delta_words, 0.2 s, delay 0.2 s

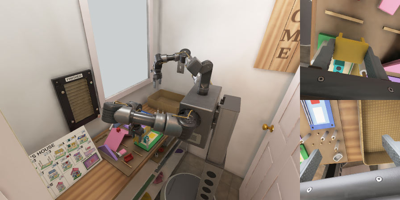R 71 583 1394, 0 100 0, 51 0 86, 110. L -110 794 829, 0 100 1, -83 -1 56, 51. Base. Camera 924, -1 48 88, 100 1 0

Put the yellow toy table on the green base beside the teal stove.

R right 0 L right 15 up 38 away 19 cw 14 close 6
